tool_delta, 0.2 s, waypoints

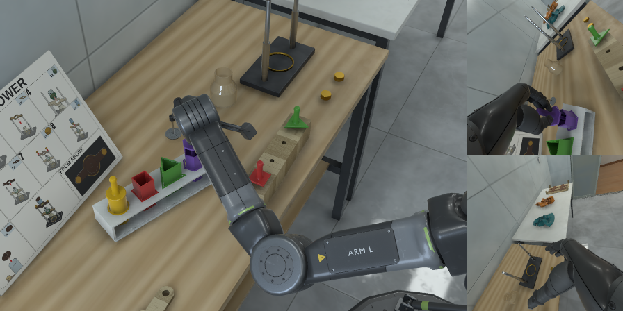R 336 599 1143, -74 62 25, 47 22 86, 96, tips 15 -12 123, 21 106 124, 4 106 125, -13 107 122, -28 104 102. L -82 902 926, -24 96 17, -10 15 -98, 4, tips 15 -36 124, 24 -55 125, 6 -54 125, -10 -43 56, -22 -42 51. Base. Camera 1800, 1 72 69, 100 -1 0

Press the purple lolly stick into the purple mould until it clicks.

R500500500500500500500 L505503516500500500496t502483494i498510496m500507496r500500500l500500500 B500500500
